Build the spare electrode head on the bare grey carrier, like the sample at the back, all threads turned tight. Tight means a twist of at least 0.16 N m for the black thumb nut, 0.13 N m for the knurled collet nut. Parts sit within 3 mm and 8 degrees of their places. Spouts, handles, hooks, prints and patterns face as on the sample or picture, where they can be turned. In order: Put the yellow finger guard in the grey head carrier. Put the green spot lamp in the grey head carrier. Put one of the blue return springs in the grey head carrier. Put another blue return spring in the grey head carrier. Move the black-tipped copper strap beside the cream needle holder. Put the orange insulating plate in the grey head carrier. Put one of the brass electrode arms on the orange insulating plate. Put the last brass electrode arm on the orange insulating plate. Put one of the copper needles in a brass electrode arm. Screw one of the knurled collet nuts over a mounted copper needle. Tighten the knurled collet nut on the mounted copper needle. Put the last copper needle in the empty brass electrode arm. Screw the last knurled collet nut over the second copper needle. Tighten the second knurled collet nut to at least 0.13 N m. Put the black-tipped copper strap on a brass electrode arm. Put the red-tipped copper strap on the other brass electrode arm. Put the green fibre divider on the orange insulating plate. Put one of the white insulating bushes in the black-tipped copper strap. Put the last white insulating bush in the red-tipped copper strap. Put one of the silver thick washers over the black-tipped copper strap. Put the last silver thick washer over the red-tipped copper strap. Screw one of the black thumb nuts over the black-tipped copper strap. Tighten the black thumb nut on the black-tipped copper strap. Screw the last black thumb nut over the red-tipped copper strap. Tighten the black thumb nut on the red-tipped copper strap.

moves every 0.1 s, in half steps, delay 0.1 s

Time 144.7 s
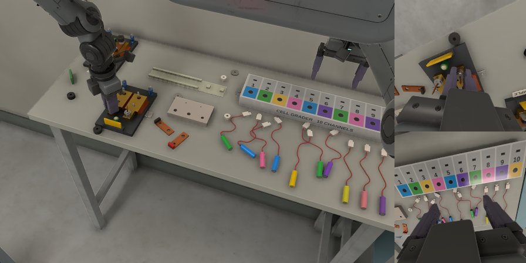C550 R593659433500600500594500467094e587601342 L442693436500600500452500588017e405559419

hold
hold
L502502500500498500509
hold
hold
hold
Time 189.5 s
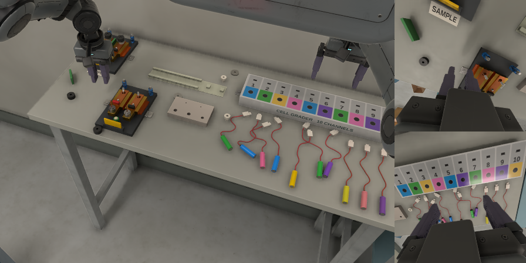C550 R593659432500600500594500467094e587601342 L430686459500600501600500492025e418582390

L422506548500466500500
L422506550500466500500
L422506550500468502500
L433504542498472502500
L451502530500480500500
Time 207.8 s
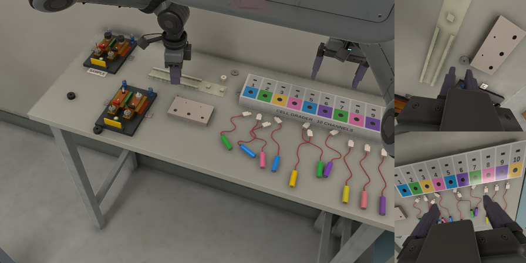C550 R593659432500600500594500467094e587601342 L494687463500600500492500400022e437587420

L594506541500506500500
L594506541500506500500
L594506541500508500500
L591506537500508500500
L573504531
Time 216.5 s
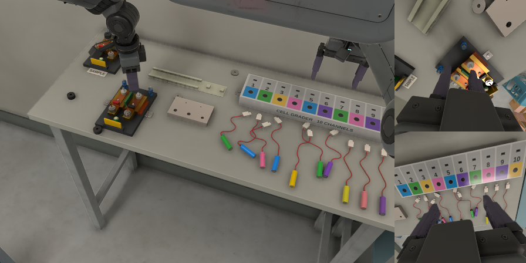C550 R594659432500600500594500467094e587601342 L460685455500600500539500408038e416578407

L565504508500416500500
L563506508500416500500
L563508508500418500500
L563514508500418500500
L560522507500416500500
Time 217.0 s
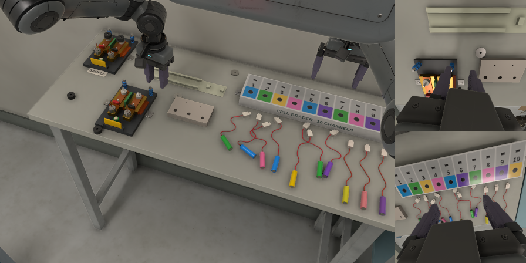C550 R593659432500600500594500467094e587601342 L478687457500600500593500464038e433591400

L554524506500426502500
L544524504500442502500
L527518505502464500500
L511508502502486500500
hold
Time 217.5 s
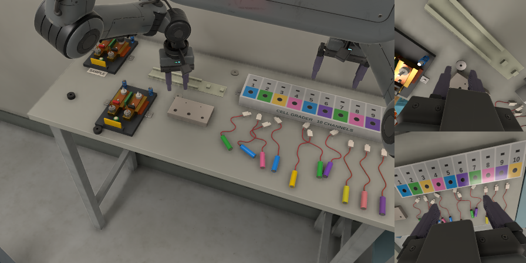C550 R594659432500600500594500467094e587601342 L490692458500600500598500517038e444596397

L500498500500500500500
hold
hold
L498516500
L498530500
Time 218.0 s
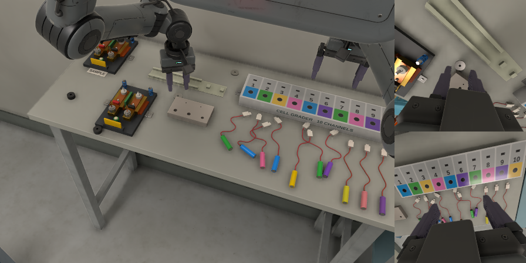C550 R593659432500600500594500467094e587601342 L490692458500600500598500518038e444596397

L500536502
L502536502
L502526500
L500516500
hold
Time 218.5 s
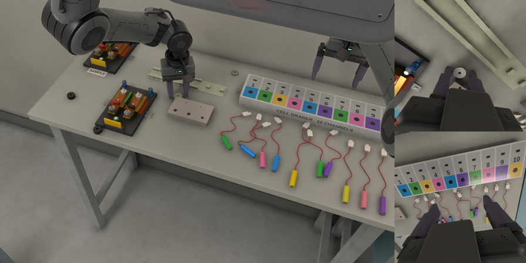C550 R593659432500600500594500467094e587601342 L490701458500600500598500518038e446597400

hold
hold
L500500498500500500485
hold
L500500500
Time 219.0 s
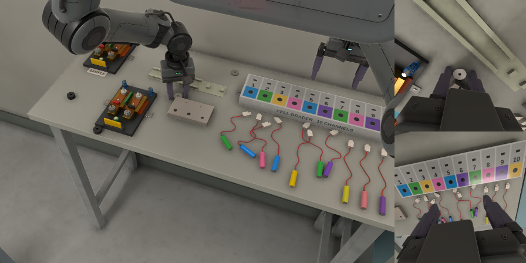C550 R593659432500600500594500467094e587601342 L490702458500600500598500518038e446597400

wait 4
L500500500500500500496
hold
hold
L500484500500498500500
L496464499500492500500e487498484
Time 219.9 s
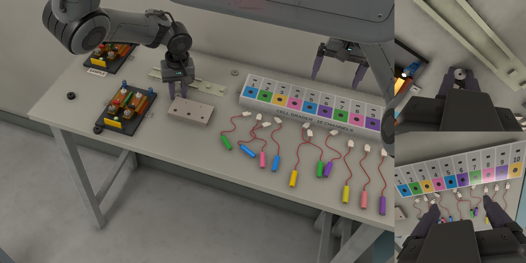C550 R593659432500600500594500467094e587601342 L490700458500600500598500518026e446597400

L478446492500464500500e485500456
L454436484500434500500
L430446475500420500500
L413462472500416500500
L404478470500418502500
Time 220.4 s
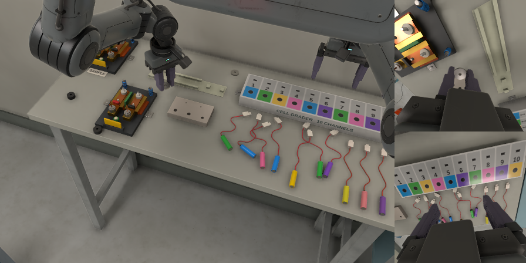C550 R593659432500600500594500467094e587601342 L475686454500600500572499570026e446597380

L409494471498424502500
L437508478500444500500e512496465
L467514488500466500500
L485510497500484502500
L498504500
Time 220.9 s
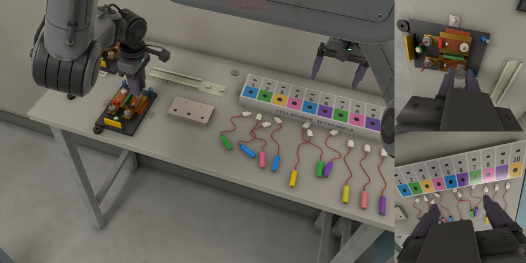C550 R593659432500600500594500467094e587601342 L460687449500600500534500594026e449596371

hold
L500500500
L500502500
L500508500502500500500
L500512502504500499500
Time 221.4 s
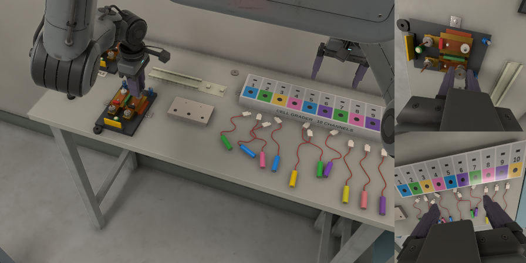C550 R593659432500600500594500467094e587601342 L461688449499600501534500594026e448596371

hold
L500502500
hold
hold
L500510500498500500500
L500518500496500501500
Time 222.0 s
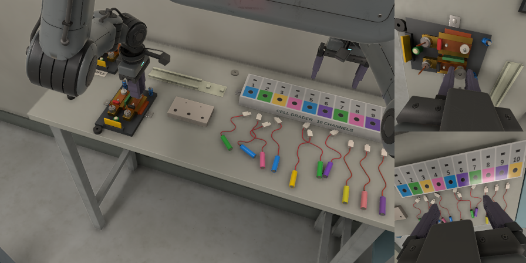C550 R593659432500600500594500467094e587601342 L461689449500600502534498594026e447596371

L500512500
hold
hold
L500500500500500500512
hold
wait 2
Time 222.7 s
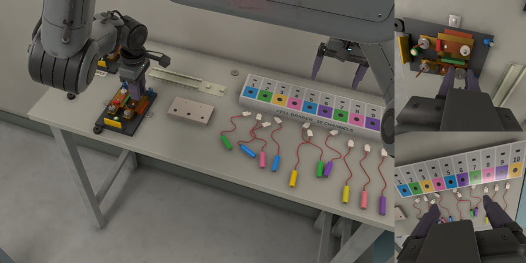C550 R593659432500600500594500467094e587601342 L461692449499600500534500594026e447596372

hold
hold
hold
hold
L500490500
L502474500500502500500
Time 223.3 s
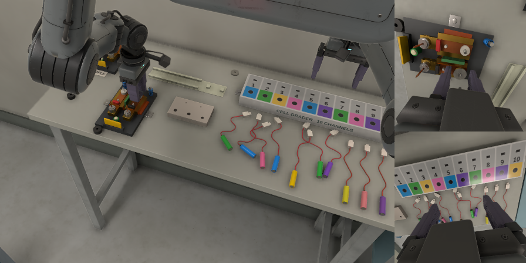C550 R593659432500600500594500467094e587601342 L461691449499600500534500594038e448596372

L518468509500512500500
L543472522500526502500
L564482534501534504500
L568496538501538504500
L570504537502538502500
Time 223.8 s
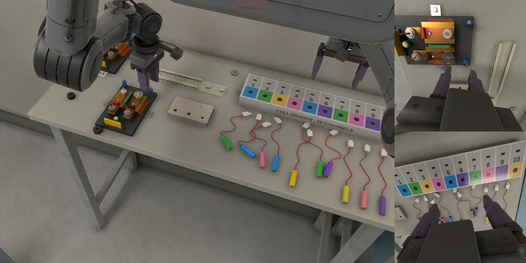C550 R593659432500600500594500467094e587601342 L473685455497600501556501583038e448597378

L572504537502538502500
L572504537502538502500
L573504539502536502500e505502568
L572506537502536502500e509500569
L573504539504538501500e519500564
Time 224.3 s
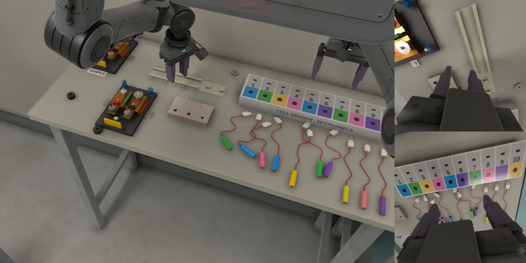C550 R593659433500600500594500467094e587601342 L493687466496600505581500558038e450598396

L574504536504538501500e526498562
L572504537504536501500
L573504539502536502500
L575504538502538502500
L575504538504538499500
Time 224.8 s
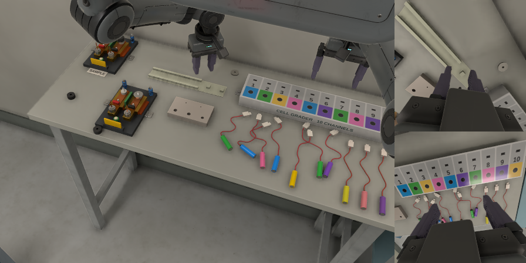C550 R593659432500600500594500467094e587601342 L511688475497600509596501529038e457597410

L574506536504538499500
L574506534504538499500
L576504536504536499500
L563508532502532500500
L548516525502526500500
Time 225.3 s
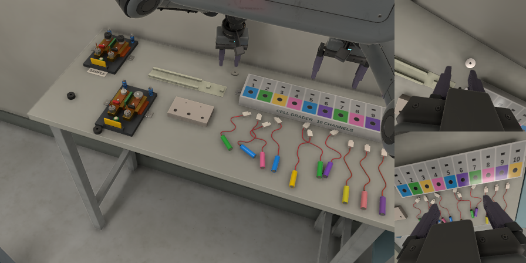C550 R593659432500600500594500467094e587601342 L532689485501599513600500493038e471593426

L527516515502516500500
L511508506
hold
hold
hold
hold
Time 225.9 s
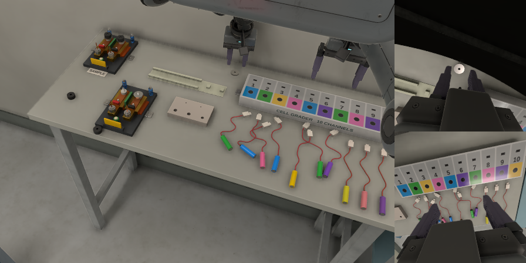C550 R593659432500600500594500467094e587601342 L537692488502599514599500483038e480590431

L498514502
L498530502
L503536504
L503536504
L501526504
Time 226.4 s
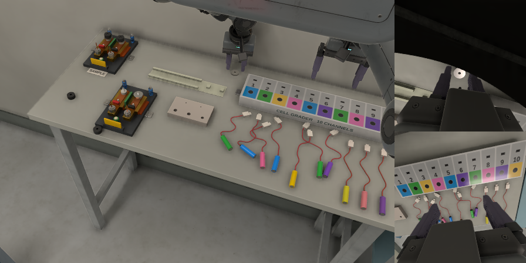C550 R593659432500600500594500467094e587601342 L537698489502599514599500483038e485588433

L500516502500502500500
hold
hold
hold
hold
L498500500500500500485
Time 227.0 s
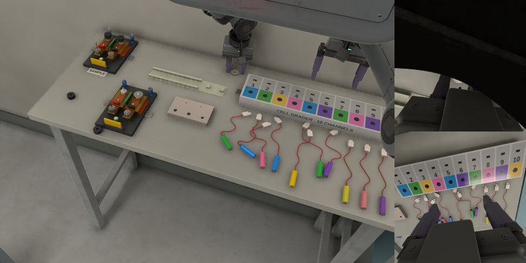C550 R593659432500600500594500467094e587601342 L537701490502599514598500482038e492586434

hold
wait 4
L500500500500500500496
hold
hold
L502480498500498500500
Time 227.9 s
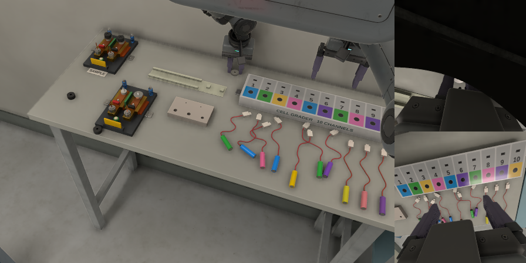C550 R593659432500600500594500467094e587601342 L537701490502599514598500482027e491586434

L495462497
L462458485500492500500
L430460473500486498500e387530463
L408472465500484500500e386522457
L401484464500484500500
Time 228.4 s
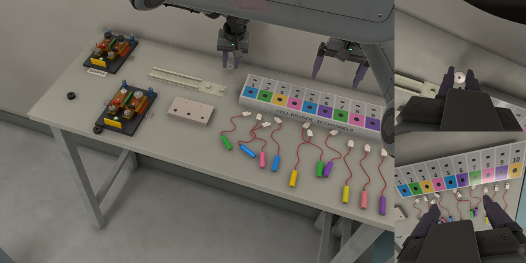C550 R593659432500600500594500467094e587601342 L527692485502599514599500490027e466593426

L401490462500484500500
L399490463500484500500
L399490463500484500500
L401490462500484500500
L403490462500484500500
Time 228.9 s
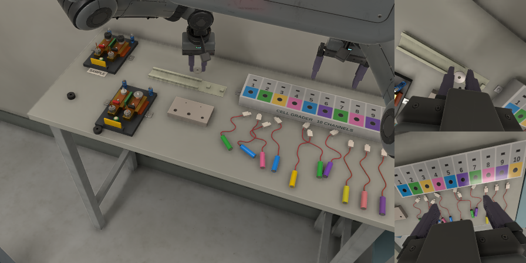C550 R593659432500600500594500467094e587601342 L499688475499599514600500505027e442593411

L403490462498484500500e428478457
L401490462498484500500
L401490464500484500500
L403492462500484500500
L403494462500484500500
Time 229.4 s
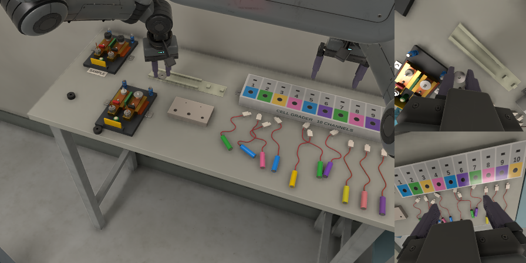C550 R593659432500600500594500467094e587601342 L472685464497599514598500521027e423585399

L401496464500484500500
L408500467500484500500
L434508474500488500500
L462516485500494500500
L485512495e494494503
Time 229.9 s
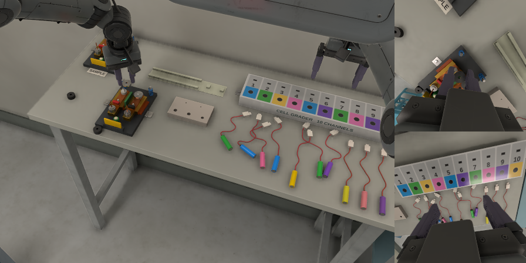C550 R593659432500600500594500467094e587601342 L449686456496599513594499533027e413578391

hold
L500500500
hold
hold
L500506500498500498500
L502512498495500497500
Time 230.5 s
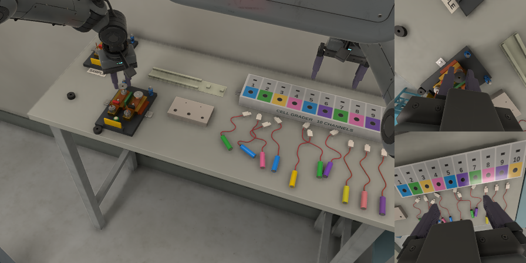C550 R593659432500600500594500467094e587601342 L448687455496599513594499534027e413577392

L502510500496500499500
hold
hold
hold
L500510500502498502500
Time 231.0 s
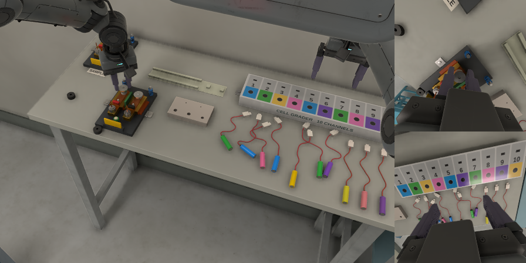C550 R593659432500600500594500467094e587601342 L448689455497599511594500534027e414578392

L498518500505498503500
L500514498
L500504500
hold
hold
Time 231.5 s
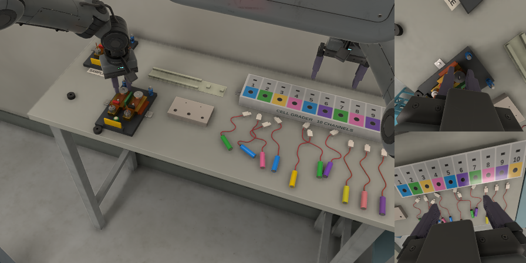C550 R593659432500600500594500467094e587601342 L448691455495599513594500535027e415579392

L500502500500500500510
L500502500500500500508
hold
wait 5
L500492500
L500478500500502500500
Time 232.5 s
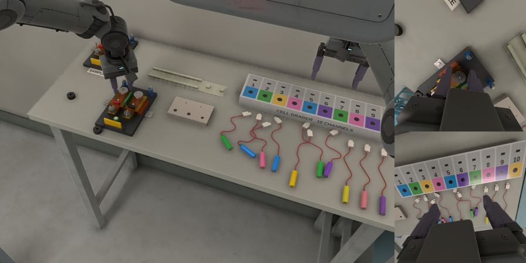C550 R593659432500600500594500467094e587601342 L448691455495599513594500535035e415579392

L496464489500510500500
L488454472496520499500
L481458455494530499500
L473470444494532499500
L471486432494532499500
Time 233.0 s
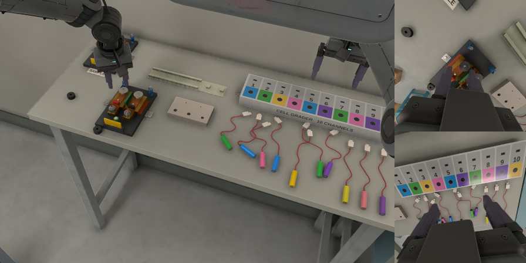C550 R593659433500600500594500467094e587601342 L445681448498599511598500518035e405568389

L470496430494534499500
L471502432492534500500
L469508435492532500500
L472522438494532499500
L475540446494532501500
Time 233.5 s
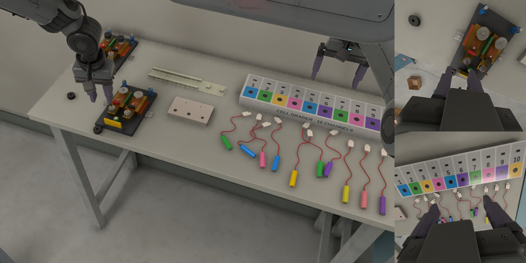C550 R593659433500600500594500467094e587601342 L437681431500600505599500489035e398558388

L482548461494528501500
L492546481496522501500
L497532494498514500500
L500514498
hold
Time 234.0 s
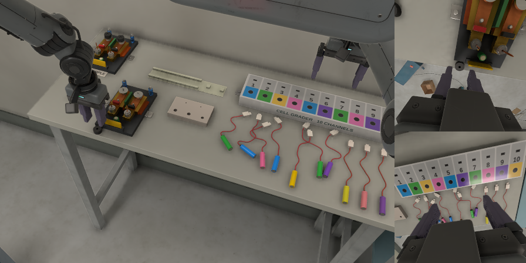C550 R594659432500600500594500467094e587601342 L433692422501600500594500466035e400562387

L500500498
hold
L500508500500500500494
L500522500
L500532498
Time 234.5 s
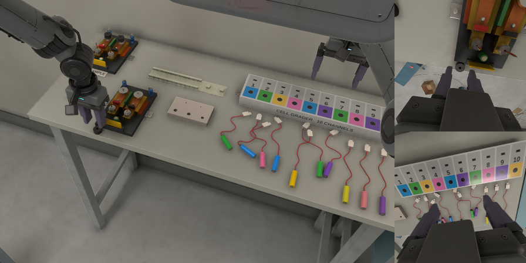C550 R593659433500600500594500467094e587601342 L433693422500600500594500466035e401562387

L500538498
L500532500
L500522500
L498512500498498502500
hold
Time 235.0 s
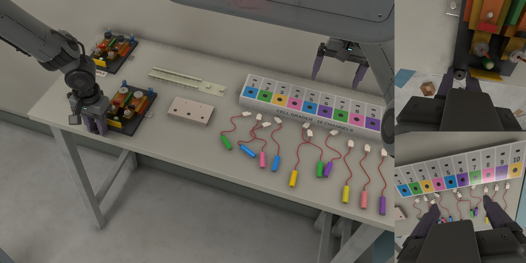C550 R593659432500600500594500467094e587601342 L433702422500600500594500466029e405569386

L500500500500500500500
hold
hold
L502500502500500500490
hold
L500500500
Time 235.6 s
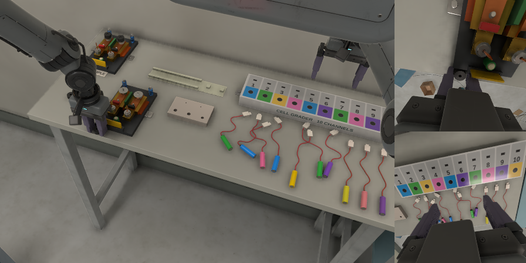C550 R593659432500600500594500467094e587601342 L433702422500600500594500466029e406570387

hold
hold
hold
L500482500500498500500
L500464500500490500500e478472502
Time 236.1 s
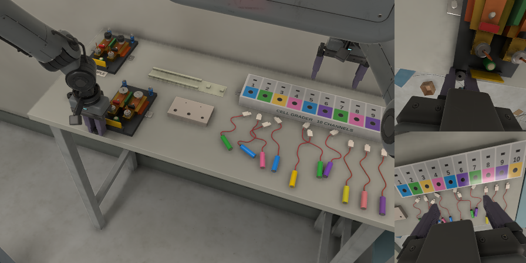C550 R593659432500600500594500467094e587601342 L433701422500600500594500467021e406570386

L498450502500460500500
L505442505500428500500
L512442508500414500500
L518448519500412500500
L528456529500412500500
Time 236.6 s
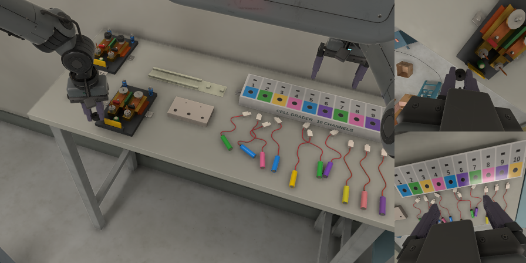C550 R593659432500600500594500467094e587601342 L435685424500600500596500529021e402563379

L536466536500412500500
L540480539500412500500e544550477
L543492543500414500500e555560487
L545498544500414500500e565566489
L545500544500412500500e588574483
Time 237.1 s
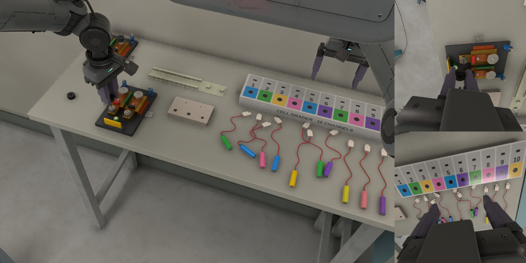C550 R593659432500600500594500467094e587601342 L446680435500600500543500591021e415577373

L544504546500412500500e624584470
L545510544500414500500e653584468
L545518540500414500500e654566476
L537524535500416502500e632542488
L526528528500432502500e589522497
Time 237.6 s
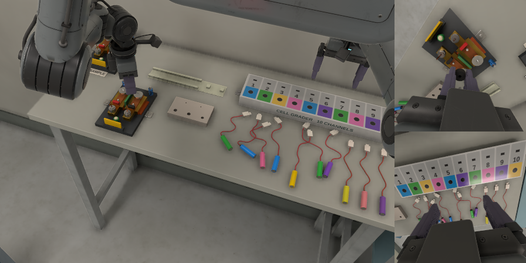C550 R594659432500600500594500467094e587601342 L459684447501600500462501592021e453596367

L516526517500454502500e549510501
L503516507500476502500e520502500
Le504500499
hold
hold
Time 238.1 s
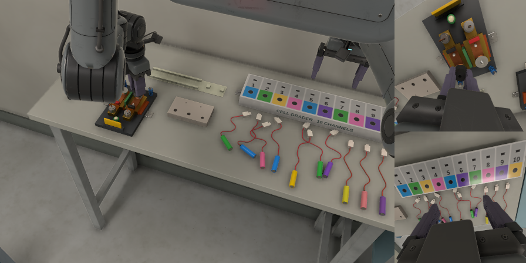C550 R593659432500600500594500467094e587601342 L461687449500600499442501582021e460598368

hold
hold
L498510500
L498518500e499500504
L500512500e502500502
L500506500
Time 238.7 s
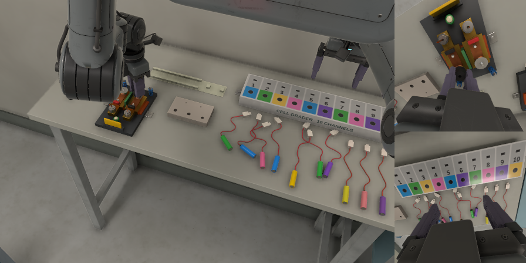C550 R593659433500600500594500467094e587601342 L461690449500600500442500582022e460598368

hold
hold
L500502500500544500500
L500502500502588500500
L500502500502602500500e427488522
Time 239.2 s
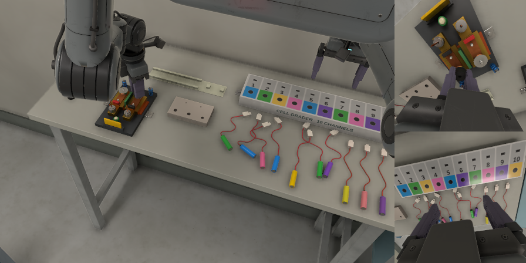C550 R593659432500600500594500467094e587601342 L461690449500600500462500593021e458598369

L500502500500604500500
L500502500500606502500
L500502500500606502500e421478542
L500502500500604500500
L500502500500604500500
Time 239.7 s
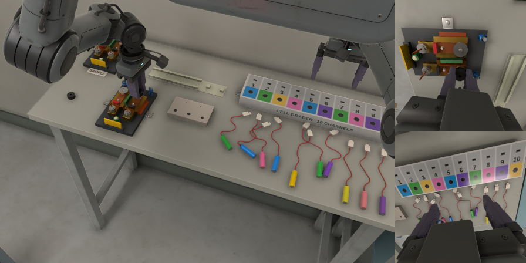C550 R593659432500600500594500467094e587601342 L460690449501600500564500577021e434592379

L500502500500604500500
L500502500500604500500
L500502500500604500500e448464557
L500502500502604500500
L500502500502606500500
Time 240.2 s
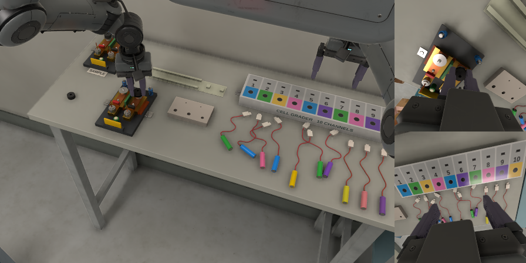C550 R593659433500600500594500467094e587601342 L461690449501600500599499489022e420583394

L500502500500604502500
L500502500500604502500
L500502500500604500500
L500502500500604500500
L500502500500604500500
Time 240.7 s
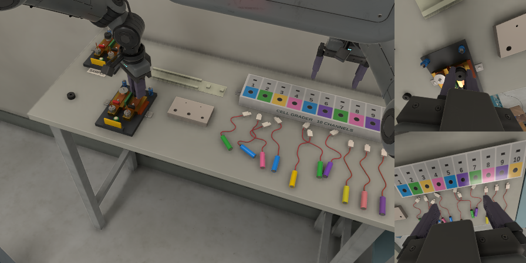C550 R593659432500600500594500467094e587601342 L461690449501600500545500411021e414576406

L498502500500604500500
L498502500502604500500
L498502500502604500500
L498502500500604502500
L498502500500604502500
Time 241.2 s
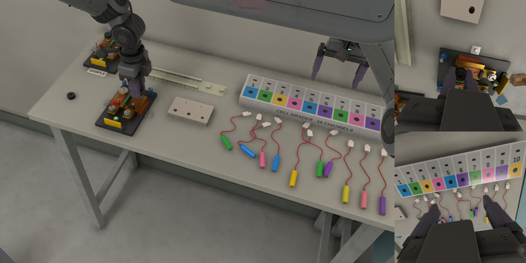C550 R593659432500600500594500467094e587601342 L461690449501600500450500414022e412570416

L498502500500604500500
L498502500502604500500
L498502500502602500500
L500502500500604500500
L500502500500604502500
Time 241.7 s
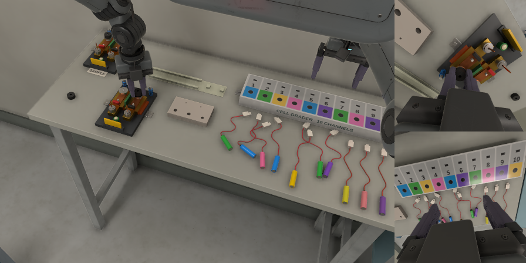C550 R593659432500600500594500467094e587601342 L460690449501600500401501484021e412567421

L500502500502604500500
L500502500500604500500
L500502500500602500500
L500502500500602500500
L500502500502604500500
